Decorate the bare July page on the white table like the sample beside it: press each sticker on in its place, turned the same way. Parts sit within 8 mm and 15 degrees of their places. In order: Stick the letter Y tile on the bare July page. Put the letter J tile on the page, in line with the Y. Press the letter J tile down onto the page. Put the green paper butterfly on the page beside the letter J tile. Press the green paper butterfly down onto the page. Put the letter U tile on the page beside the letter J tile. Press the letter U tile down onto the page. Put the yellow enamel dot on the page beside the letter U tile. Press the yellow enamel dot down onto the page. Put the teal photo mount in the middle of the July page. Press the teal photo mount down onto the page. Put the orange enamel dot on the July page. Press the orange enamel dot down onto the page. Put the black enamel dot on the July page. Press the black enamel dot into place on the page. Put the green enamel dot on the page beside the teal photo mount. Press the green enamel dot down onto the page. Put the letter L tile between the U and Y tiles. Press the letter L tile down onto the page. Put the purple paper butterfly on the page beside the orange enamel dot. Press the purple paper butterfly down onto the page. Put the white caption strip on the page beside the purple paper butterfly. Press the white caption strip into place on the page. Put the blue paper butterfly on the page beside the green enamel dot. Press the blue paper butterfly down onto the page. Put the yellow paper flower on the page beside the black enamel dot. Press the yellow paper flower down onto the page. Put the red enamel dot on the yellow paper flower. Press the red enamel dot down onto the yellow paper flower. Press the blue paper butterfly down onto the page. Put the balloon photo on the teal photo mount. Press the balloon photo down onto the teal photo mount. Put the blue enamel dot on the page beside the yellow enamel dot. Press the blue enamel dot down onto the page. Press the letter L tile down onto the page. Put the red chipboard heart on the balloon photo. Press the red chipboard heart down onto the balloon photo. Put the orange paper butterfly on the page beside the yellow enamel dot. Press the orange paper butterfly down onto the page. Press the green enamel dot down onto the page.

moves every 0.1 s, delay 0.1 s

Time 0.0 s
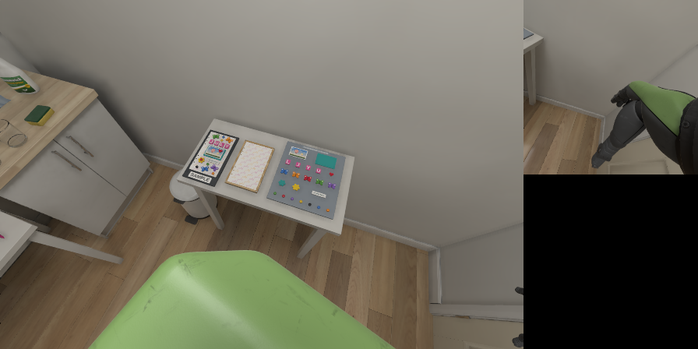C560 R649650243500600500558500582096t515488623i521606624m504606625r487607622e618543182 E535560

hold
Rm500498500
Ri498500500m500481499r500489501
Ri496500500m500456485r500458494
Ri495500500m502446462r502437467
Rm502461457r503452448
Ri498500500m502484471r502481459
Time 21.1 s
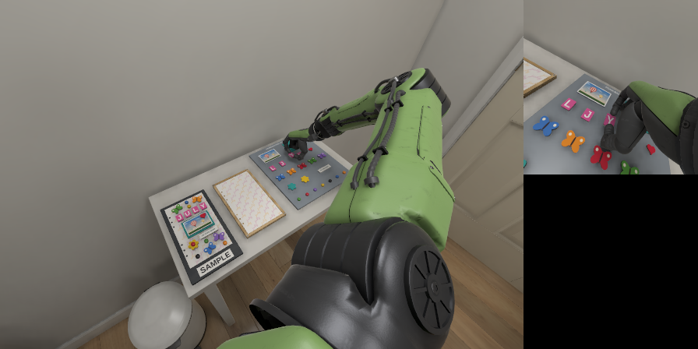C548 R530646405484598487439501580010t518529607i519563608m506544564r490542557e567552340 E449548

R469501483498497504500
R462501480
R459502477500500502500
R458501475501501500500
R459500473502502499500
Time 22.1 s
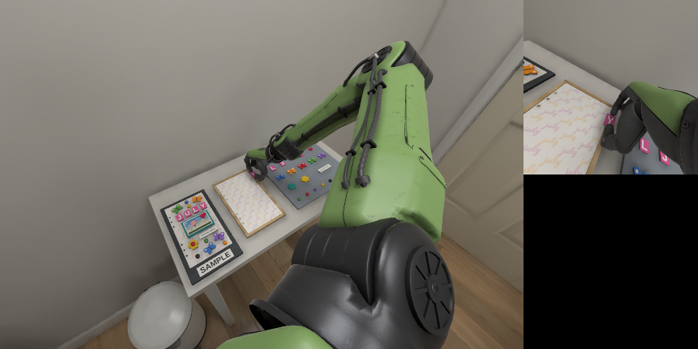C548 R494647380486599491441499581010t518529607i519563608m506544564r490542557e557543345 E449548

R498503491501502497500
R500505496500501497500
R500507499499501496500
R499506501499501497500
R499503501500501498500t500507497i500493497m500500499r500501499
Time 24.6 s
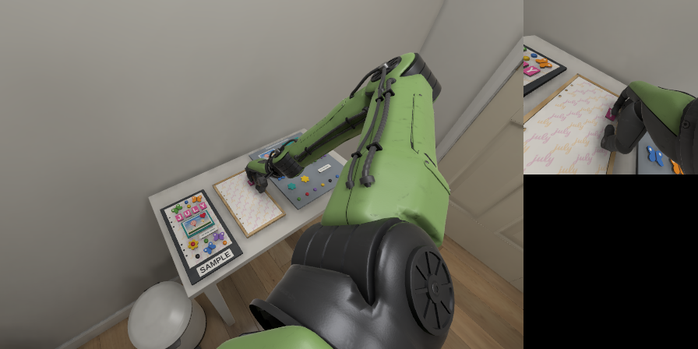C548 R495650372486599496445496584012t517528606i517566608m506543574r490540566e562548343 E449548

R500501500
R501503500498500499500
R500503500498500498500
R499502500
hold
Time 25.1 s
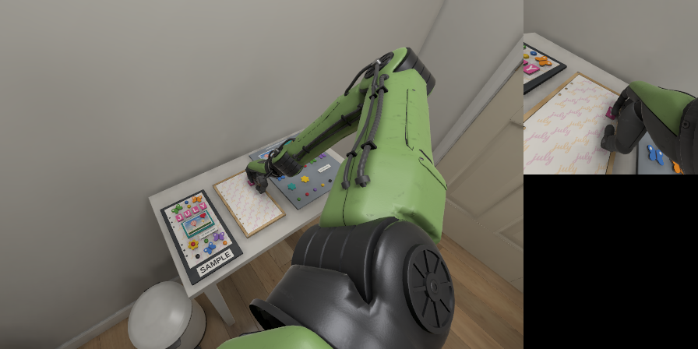C548 R495651372488599493445499584012t517528606i517566608m506543574r490540566e558545344 E449548

hold
Ri500501500
R500500499
R500499499500500501500
R500497499501500502500
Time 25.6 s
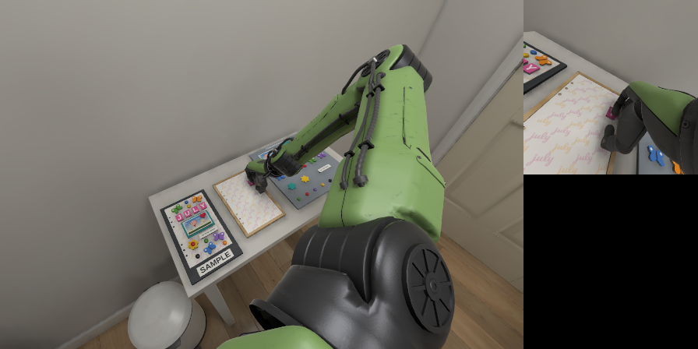C548 R495651372488599494445499584012t517528606i518566607m506543575r490540566e559546344 E449548

hold
R500499500501500500500
R500501500499500499500
R499503500498500498500
hold
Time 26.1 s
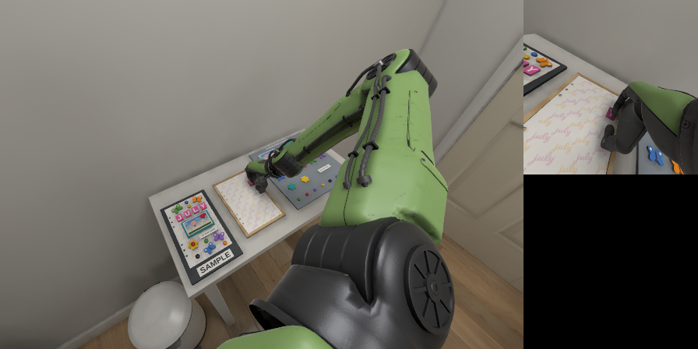C548 R496651372488599494445499584012t517528606i518566608m506543575r490540566e558545344 E449548

hold
R501498500501500501500
R501497500503500502500
R500497500503500502500
R499497501t500498500i499501500
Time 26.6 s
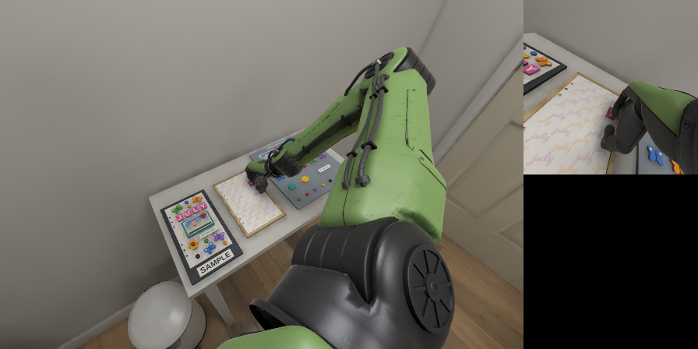C548 R496651372487599495445497584012t517528606i518566608m506543575r490540566e560547343 E449548

R495498508498501498500
R490500514496502495500i500501500
R490503509496502495500
R494505502497502497500
R500504499
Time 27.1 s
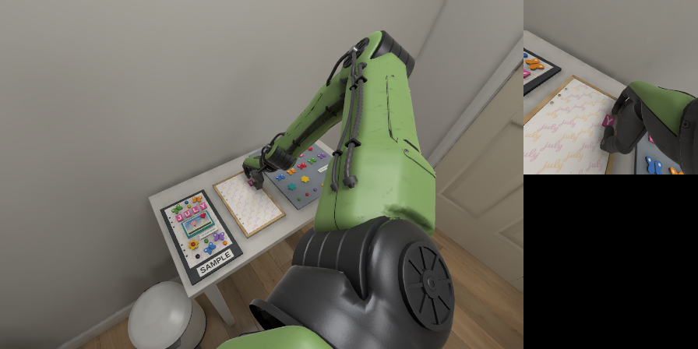C548 R493651375492599491447503585014t517526606i517567608m506543575r490540566e547540348 E449548

R502502499500501499500
R501501499
R500501498500499500500
hold
hold
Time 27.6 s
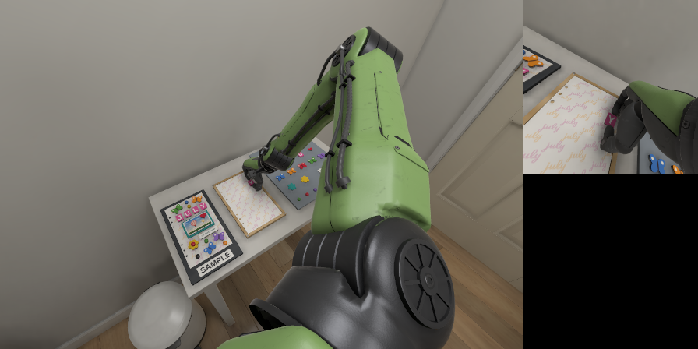C548 R493652375493599491448504585014t517526606i517568608m506543575r490540566e546540348 E449548

hold
R500500500
R500500499
hold
hold
hold
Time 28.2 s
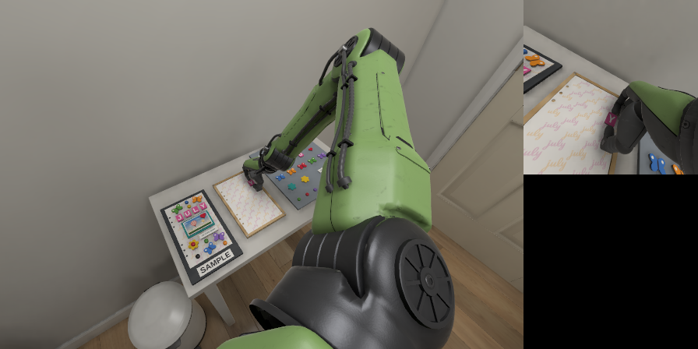C548 R493652375493599491448504585014t517526606i517568608m506543575r490540566e546540348 E449548

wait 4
R501500499
hold
hold
hold
R499499501
R498499502
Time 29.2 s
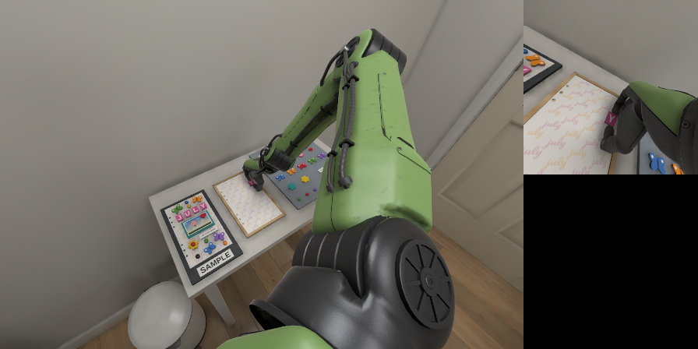C548 R493652374493599491448504585015t517526606i517568608m506543575r490540566e547540348 E449548

R498497502501500501500
R499496501501499502500
R500495500502499502500
R501495499503499502500
R501494500503499503500
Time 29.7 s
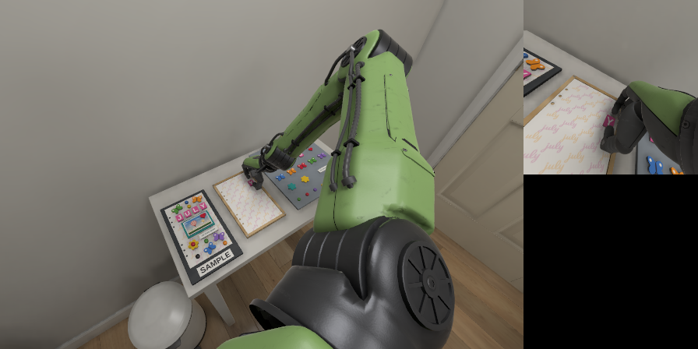C548 R493650375490599493447500585015t517526606i517568608m506543575r490540566e551541347 E449548

R501494500502499504500t500498500i500502500
R501496503500499504500
R503499507498498504500
R508501514496496504500
R514501519495495505500
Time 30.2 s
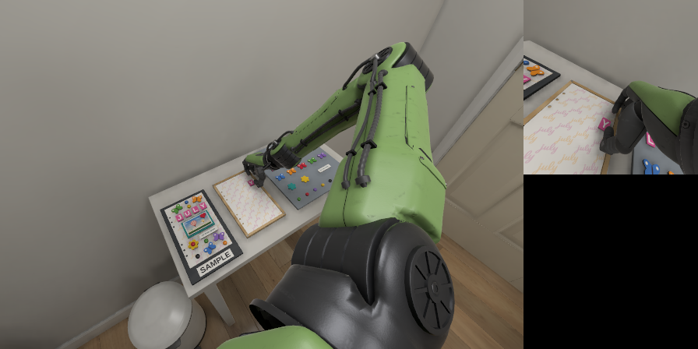C548 R495648378483598491443498582017t517524606i517570608m506543575r490540566e560545344 E449548

R521500522494495506500
R528500524494495505500
R534498525495495504500
R538496524495496504500
R538495520496497503500
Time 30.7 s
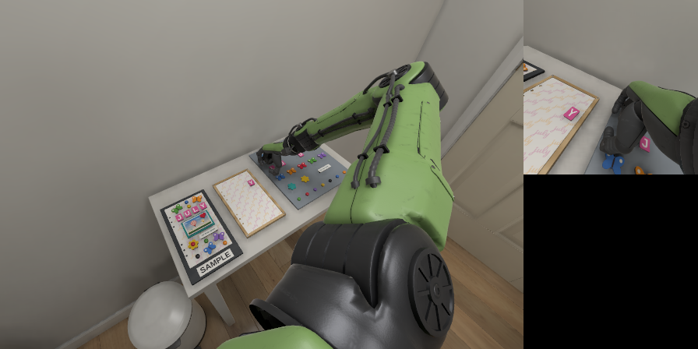C548 R508648390476595481437500577017t517524606i517570608m506543575r490540566e566550341 E449548

R535495517
R526497513500500499500
R517499509500501498500
R509500504
hold
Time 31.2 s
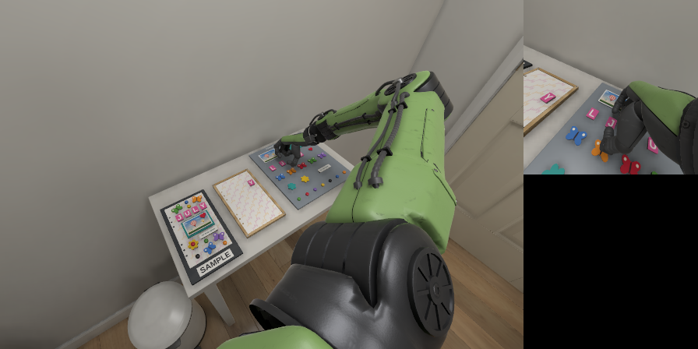C548 R523646397476594478436502577017t517524606i517570608m506543575r490540566e569553339 E449548

R500500500
hold
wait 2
R500501499
R500503499
R500504500
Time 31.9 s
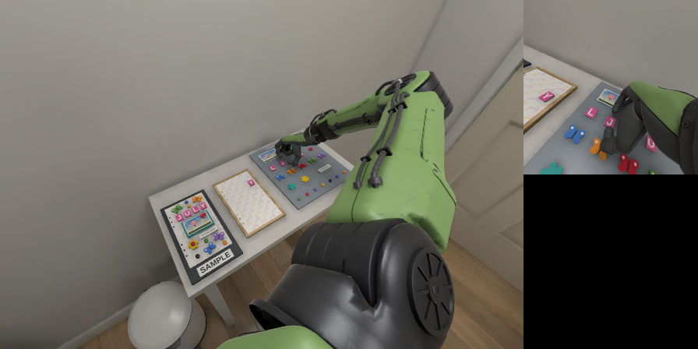C548 R523646397476594478436502577017t517524606i517570608m506543575r490540566e569553339 E449548

hold
hold
hold
R499500500501501499500
R496506503504504496500
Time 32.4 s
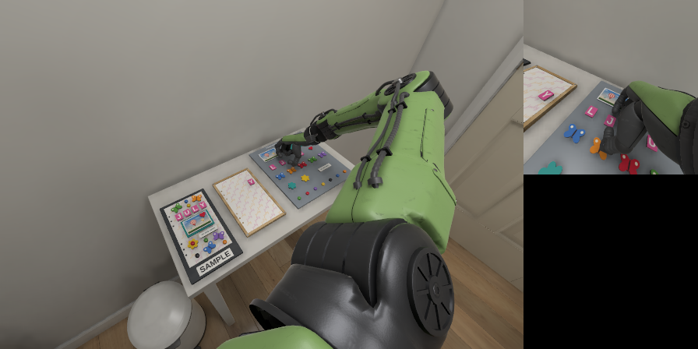C548 R523646397476595478436502577017t517524606i517570608m506543575r490540566e569553339 E449548

R494511506507507493500
R496511504507507493500
R498507501505504495500
R499505500503503497500
R500503500501502498500
